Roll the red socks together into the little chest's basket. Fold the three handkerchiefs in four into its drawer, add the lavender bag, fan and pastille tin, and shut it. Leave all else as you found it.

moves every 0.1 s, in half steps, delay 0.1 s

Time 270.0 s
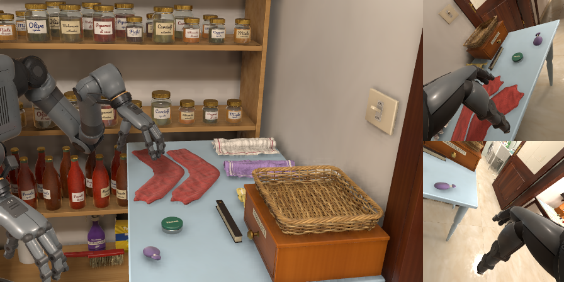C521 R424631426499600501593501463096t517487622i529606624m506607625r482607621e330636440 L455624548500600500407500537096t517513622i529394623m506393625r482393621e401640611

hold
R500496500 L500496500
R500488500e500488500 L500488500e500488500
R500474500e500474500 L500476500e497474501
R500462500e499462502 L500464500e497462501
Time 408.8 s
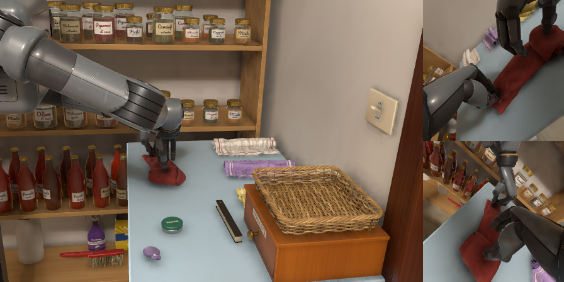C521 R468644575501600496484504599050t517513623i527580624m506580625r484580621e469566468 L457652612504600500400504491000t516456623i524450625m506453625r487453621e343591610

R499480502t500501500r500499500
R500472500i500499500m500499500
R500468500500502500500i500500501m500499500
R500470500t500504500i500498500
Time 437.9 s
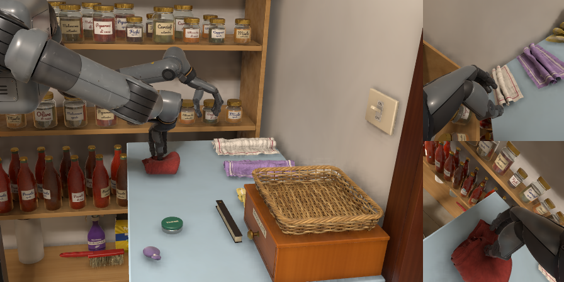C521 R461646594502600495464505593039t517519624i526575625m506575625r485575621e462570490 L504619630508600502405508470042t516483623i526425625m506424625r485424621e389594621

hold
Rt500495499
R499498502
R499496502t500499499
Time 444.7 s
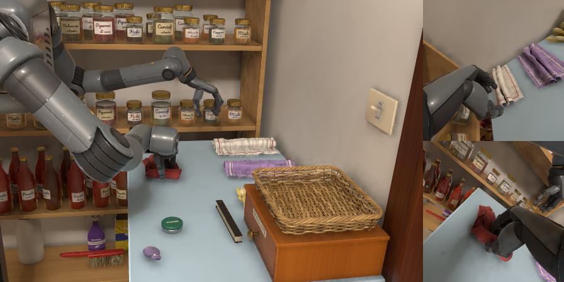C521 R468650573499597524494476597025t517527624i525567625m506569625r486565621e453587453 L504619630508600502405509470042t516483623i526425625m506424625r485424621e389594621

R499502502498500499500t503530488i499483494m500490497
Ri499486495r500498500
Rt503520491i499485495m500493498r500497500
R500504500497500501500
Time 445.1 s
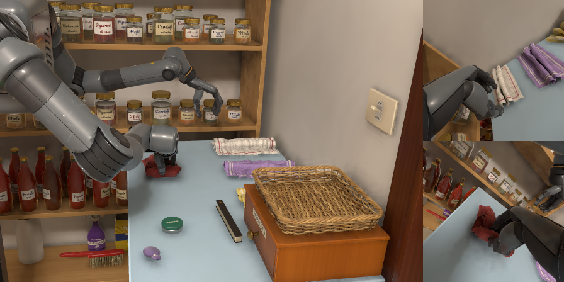C521 R468650573499597524494476597007t517540620i525562623m506564623r486563621e453587454 L504619630508600502405508470042t516483623i526425625m506424625r485424621e389594621

R499504502t503520491i499484495m500492498r500496499
Rt503521490m500492497
Rt503522490i499483494m500492497r500496499
Rt503523490m500492497
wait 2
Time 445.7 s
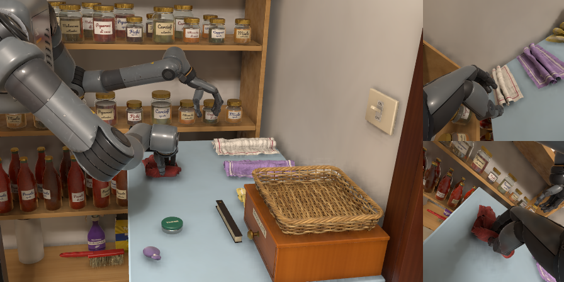C521 R468650573499597523494477597006t517540621i525562624m506563624r486560621e454587455 L504619630508600502405509470042t516483623i526425625m506424625r485424621e389594621

Ri499482493m500491497r500497500
hold
Rt503523489
hold
Rt503524489
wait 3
R502502490498500499500r500497499
R504500482496500500500
R507498475494500499500
R507494470492498499500
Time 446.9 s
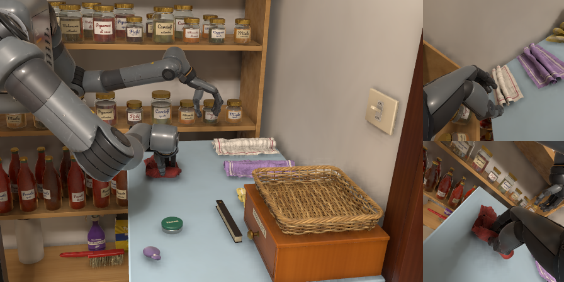C521 R468650572499598522494478597006t517540621i525562624m506562624r486558622e454586453 L504619630508600502405508470042t516483623i526425625m506424625r485424621e389594621

R508492468489498500500e516476483
R509490471489498500500m500491497
R507488475487498499500
R505486478486498498500i498481493
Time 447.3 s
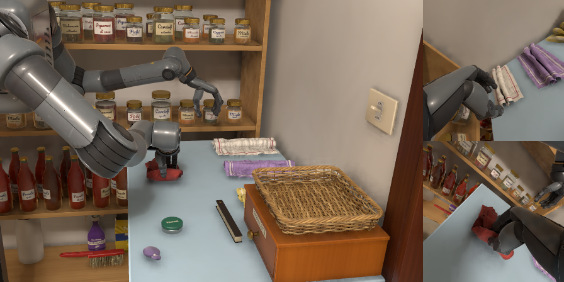C521 R470649565499599515493485599006t517539621i525562624m506562624r486558622e456582450 L504619630508600502405508470042t516483623i526425625m506424625r485424621e389594621

R503486484485498500500
R502488490485496500500t503525488
R500486500483496499500m500491496r500497499
R499482508481496498500
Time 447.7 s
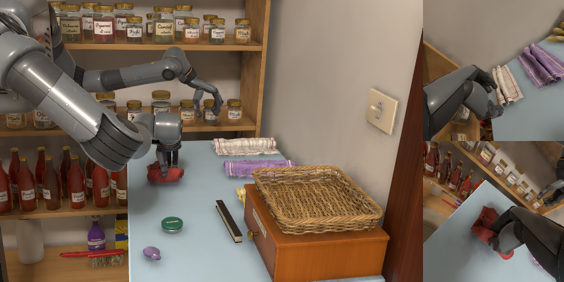C521 R471646561500600506492494599006t517539622i525561624m506561624r486558622e459578449 L504619630508600502405508470042t516483623i526425625m506424625r485424621e389594621

R497480516479494497500
R496480520477492497500
R494480524476492496500t503526488i498481493
R492480527473492497500
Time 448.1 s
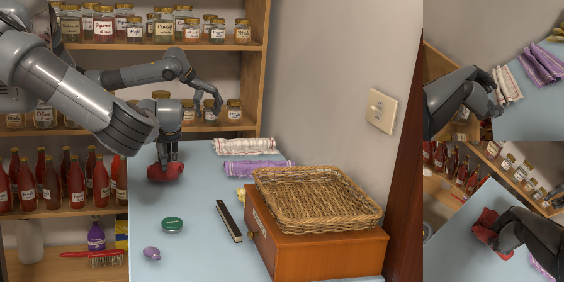C521 R470642563502599489487511599006t517539622i525561624m506561624r487557621e464574458 L504619630508600502405508470042t516483623i526425625m506424625r485424621e389594621

R492486527475494498500
R493490525477494497500m500491497
R493496525478492495500t504528488r500498500
R493500525480492496500t504528487
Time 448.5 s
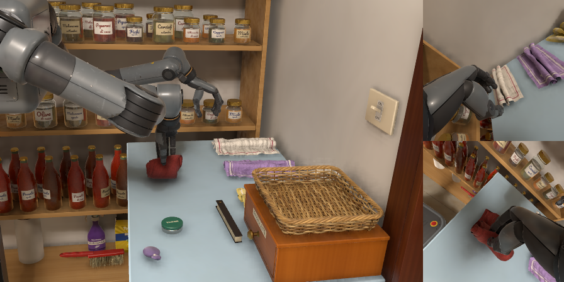C521 R469639568506596471482529594005t517538622i525559625m506560624r487556621e467569471 L504619630508600502405508470042t516483623i526425625m506424625r485424621e389594621

R491504529480494496500i498481493r500498500
R493506530480494496500t504529486i498481492m500491496r500497499
R493506530483494495500
R492508527485494495500
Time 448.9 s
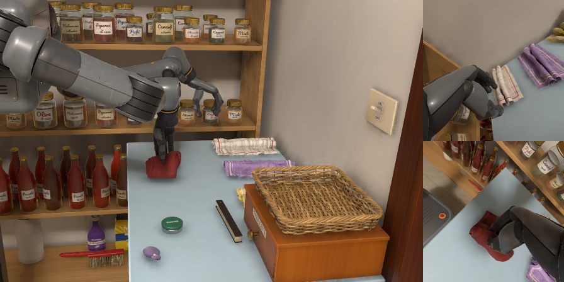C521 R468640573511590458479544587005t517538623i525559625m506560624r487556621e466566486 L504619630508600502405508470042t516483623i526425625m506424625r485424621e389594621

R495508522488494497500m500491496r500498500
R495508515490496498500
R497508512495498498500
R497510507496498498500
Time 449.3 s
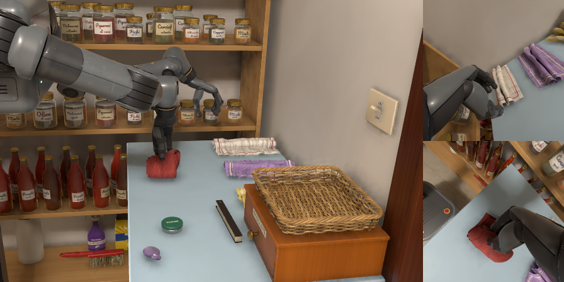C521 R467641578514585449477553582005t518537623i525559625m506559624r487555622e462565497 L504619630508600502405508470042t516483623i526425625m506424625r485424621e389594621

R498512505496498498500e494492519
R498512505496498498500e496486520
R500508504e498488514
R501506503e500490509
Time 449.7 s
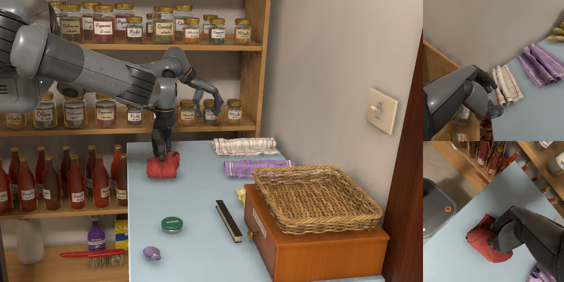C521 R466644579516583447476556580005t518537623i525559625m506559624r487555622e460564501 L504619630508600502405508470042t516483623i526425625m506424625r485424621e389594621

R500504500
hold
hold
hold
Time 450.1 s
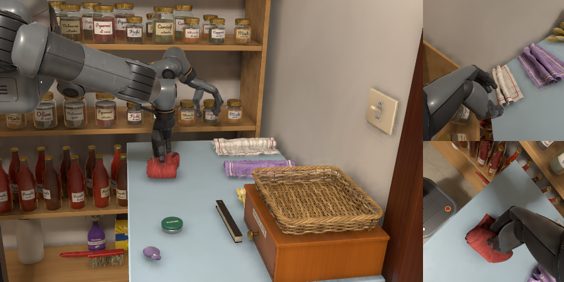C521 R466644580516583447476556580005t518537623i525559625m506559624r487555622e460562502 L504619630508600502405508470042t516483623i526425625m506424625r485424621e389594621

R499500502504498502500
R498500504510498502500t502524489i499485494m500493497r500500499
R498498504515500505500t501510496i500494497m500498499r500504499
R496498505517500505500t499498500i500501499m500501500r499506499
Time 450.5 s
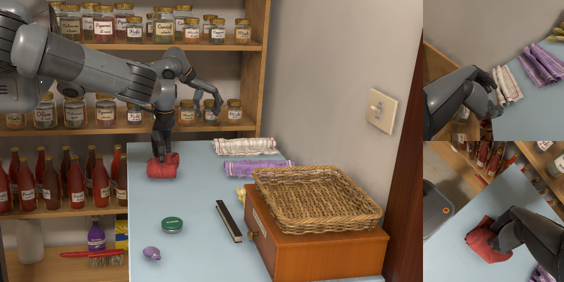C521 R466645580516586451475551582005t518537623i525559625m506559624r487555621e461563501 L504619630508600502405508470042t516483623i526425625m506424625r485424621e389594621

R496500505519500506500t499491501i501506500m500506501r499508500
R495500506519500506500t499493501i500503500m500503500
R497500507519500506500t499489500i501508500m500508500r499508500
R497500507519500506500t500494500i500502500m500502500r500503500
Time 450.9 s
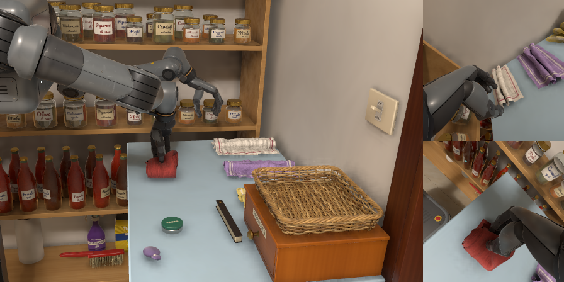C521 R465645582512592464473538588018t517530624i525564624m506564625r486563621e463565494 L504619630508600502405508470042t516483623i526425625m506424625r485424621e389594621

R496500509517500505500t500493500i501506500m500506500r499506500
R499502508515500505500t501499500i500502500m500502500r500503500
R499500508515500505500t500496500i501505500m500506500r499506500
R499500508515500505500t500499500i500502500m500502500r500503500
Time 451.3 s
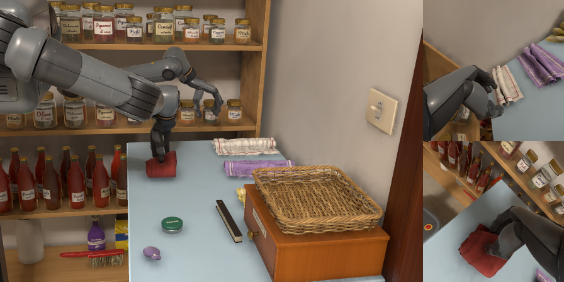C521 R464645584508596474472527592029t517523624i526569624m506569624r485569621e464568489 L504619630508600502405508470042t516483623i526425625m506424625r485424621e389594621

R495502511517500505500t500496500i500505500m500505500r500505500
R495502511517500505500t500498500i500502500m500502500r500502500
R497504512517500505500t500495500i500505500m500505500r500505500
R497504512519500506500t500498500i500502500m500502500r500502500
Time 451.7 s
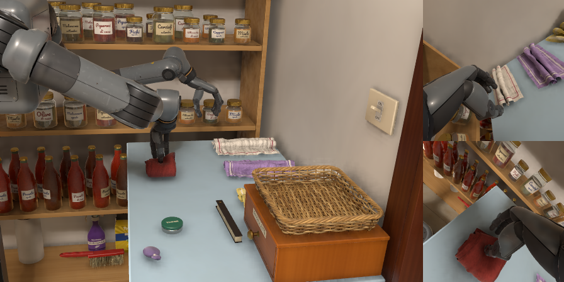C521 R463645587504599488471513595037t517520624i526573624m506574625r485574621e464571485 L504619630508600502405508470042t516483623i526425625m506424625r485424621e389594621

R497504512517500505500t500494500i500505500m500505500r500505500
R497502512515500505500t501497500i500502500m500502500r500502500
R497502507512500503500t501493500i500505500m500505500r500505500
R498502505508500501500t501496500i500502500m500502500r500502500
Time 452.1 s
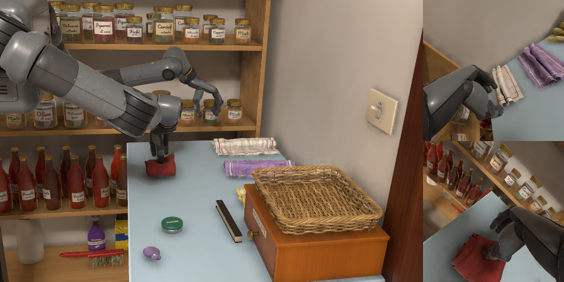C521 R462646590500600500471500596046t517515624i526578624m506578625r485578621e462574483 L504619630508600502405508470042t516483623i526425625m506424625r485424621e389594621

Rt500494500i500504500m500504500r500504500
Rm500502500
hold
Rt500497500i500503500m500502500r500503500
R500496500m500502500r500502500
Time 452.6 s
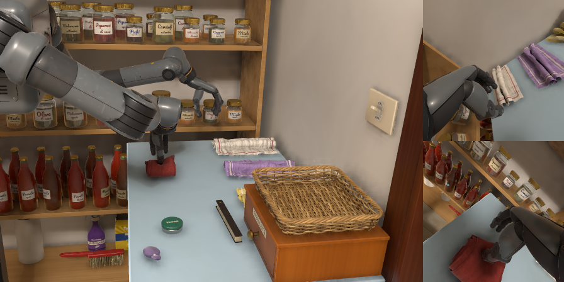C521 R462646591499600503471497596056t517509624i527582625m506582625r484582621e462575482 L504619630508600502405508470042t516483623i526425625m506424625r485424621e389594621

R500492500t500497500i500503500m500503500r500503500
R501486498i500502500m500503500
R501480498t501497500i500503500m500504500r500503500
R500474500i500503500r500503500e511484496
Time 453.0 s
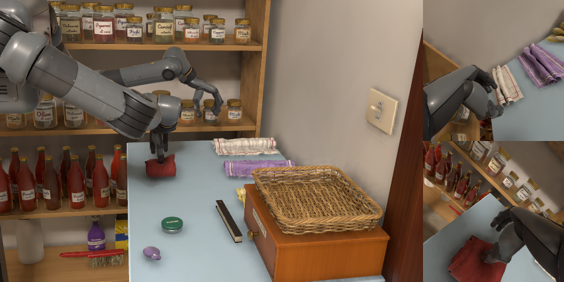C521 R462645591499600503471497596061t517506624i527584625m506584625r484584621e462575481 L504619630508600502405508470042t516483623i526425625m506424625r485424621e389594621

R499472502t500499500i500503500m500503500r500504500
R497474501i500503500m500503500
R500478500t499499500i500503500m500503500r500503500
R501478498t500497500i500504500m500504500r500503500
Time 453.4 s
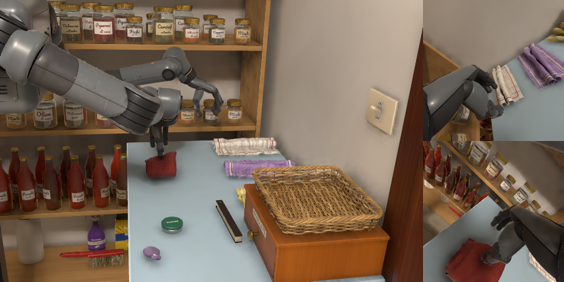C521 R462639591500600503471497596067t517504624i527588625m506588625r484589621e464572481 L504619630508600502405508470042t516483623i526425625m506424625r485424621e389594621

R501480494t500498500i500502500m500502500
R502480490502502501500t500496500i500504500m500504500r500504500
R503482488502504501500i500502500m500502500
R504486486500504500500t500495500i500505500m500505500r500505500
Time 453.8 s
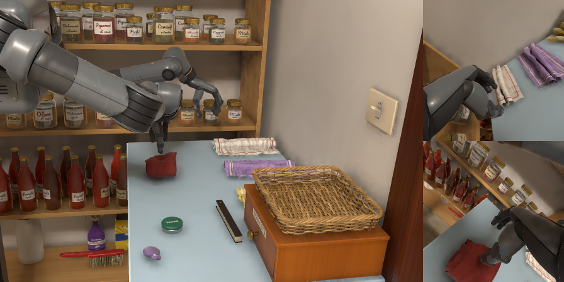C521 R462634590500600503471497596073t517502624i528592625m506592625r483592621e465570478 L504619630508600502405508470042t516483623i526425625m506424625r485424621e389594621

R505490485500504500500t500498500i500502500m500502500r500502500
R506494481t500496500i500505500m500505500r500504500
R507500479502502501500i500503500m500503500
R510502474502504501500t500495500i500505500m500505500r500505500
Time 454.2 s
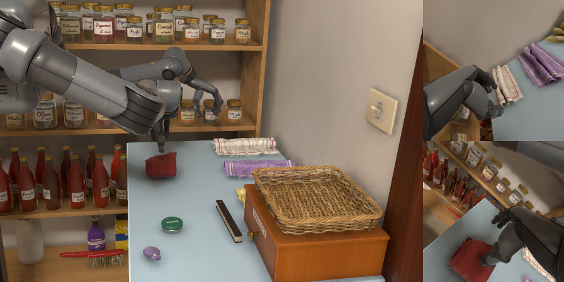C521 R464632587500600504474496596082t516497624i528596625m506596625r483596621e466570474 L504619630508600502405508470042t516483623i526425625m506424625r485424621e389594621

R510502472t500498500i500502500m500502500r500503500
R510502472500502500500t500496499i500503500m500504500r500504500
R510504472500502500500i500502500
R509504475502502501500t501496499i500504499m500505500r500504500
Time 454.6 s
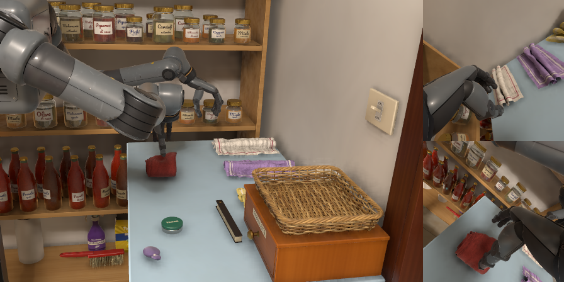C521 R466633581499600505476495597091t516493623i529601625m506600625r483601621e467570468 L504619630508600502405508470042t516483623i526425625m506424625r485424621e389594621

R507504479
R503502488
R502500496
hold
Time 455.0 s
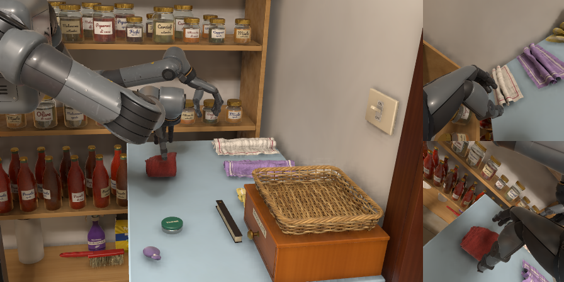C521 R467633577499600506477494597096t517489622i529604624m506605625r482604621e466571464 L504619630508600502405508470042t516483623i526425625m506424625r485424621e389594621

hold
hold
hold
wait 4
R498504504t500499500r500501500
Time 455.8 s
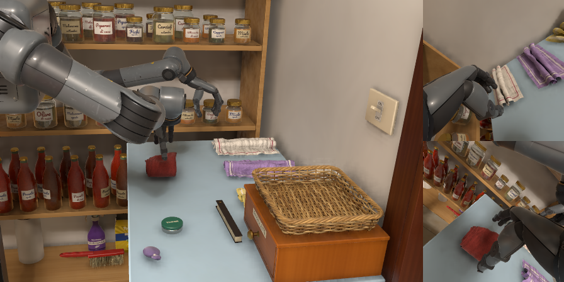C521 R467633577499600505477495597096t517489622i529605624m506605625r482605621e466571464 L504619630508600502405508470042t516483623i526425625m506424625r485424621e389594621

R497510507498498499500t499500500r500500499
R498516510498496499500t500499500i500501500m500501500r500501500
R497520512498496499500r500502500
R496522514498496499500m500501500r500502500
